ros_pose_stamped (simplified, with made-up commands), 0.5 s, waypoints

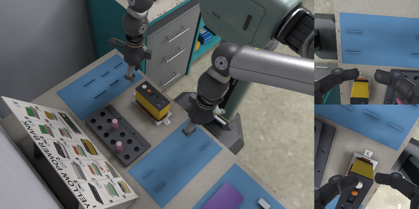R 431 -147 126, 4 3 -100, -88 -47 -5, 22, tips 0 -21 129, 23 101 131, 0 19 131, -23 100 132. L 440 159 156, 0 0 -100, 100 -1 0, 21, tips 0 20 129, 23 -103 129, 0 -18 131, -23 -102 129. Base. Camera 853 336 968, -40 -34 -85, -72 69 6
right_pose: {position: {x: 0.4309, y: -0.1467, z: 0.1257}, orientation: {x: -0.857, y: 0.515, z: -0.010, w: 0.023}}
right_gripper: {position: 0.0220}
right_thumb: {thumb_x: 0.0000, thumb_y: -0.0208, thumb_z: 0.1289}
right_index: {index_x: 0.0230, index_y: 0.1006, index_z: 0.1310}
right_middle: {middle_x: 0.0000, middle_y: 0.0190, middle_z: 0.1311}
right_ring: {ring_x: -0.0230, ring_y: 0.1001, ring_z: 0.1315}
left_pose: {position: {x: 0.4402, y: 0.1589, z: 0.1556}, orientation: {x: 0.710, y: 0.704, z: 0.001, w: 0.001}}
left_gripper: {position: 0.0210}
left_thumb: {thumb_x: 0.0000, thumb_y: 0.0203, thumb_z: 0.1291}
left_index: {index_x: 0.0230, index_y: -0.1025, index_z: 0.1291}
left_middle: {middle_x: 0.0000, middle_y: -0.0184, middle_z: 0.1310}
left_ring: {ring_x: -0.0230, ring_y: -0.1021, ring_z: 0.1292}
base: {forward: 0.0000, left: 0.0000, turn_left: 0.000}

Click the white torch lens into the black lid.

right_pose: {position: {x: 0.4362, y: -0.2279, z: 0.1475}, orientation: {x: -0.755, y: 0.656, z: -0.005, w: 0.006}}
right_gripper: {position: 0.0217}
right_thumb: {thumb_x: 0.0000, thumb_y: -0.0213, thumb_z: 0.1285}
right_index: {index_x: 0.0230, index_y: 0.1024, index_z: 0.1291}
right_middle: {middle_x: 0.0000, middle_y: 0.0198, middle_z: 0.1310}
right_ring: {ring_x: -0.0230, ring_y: 0.1034, ring_z: 0.1289}
left_pose: {position: {x: 0.4411, y: 0.1597, z: 0.1554}, orientation: {x: 0.710, y: 0.704, z: 0.000, w: 0.001}}
left_gripper: {position: 0.0213}
left_thumb: {thumb_x: 0.0000, thumb_y: 0.0212, thumb_z: 0.1291}
left_index: {index_x: 0.0230, index_y: -0.1022, index_z: 0.1291}
left_middle: {middle_x: 0.0000, middle_y: -0.0182, middle_z: 0.1309}
left_ring: {ring_x: -0.0230, ring_y: -0.1017, ring_z: 0.1297}
base: {forward: -0.0001, left: -0.0001, turn_left: 0.000}
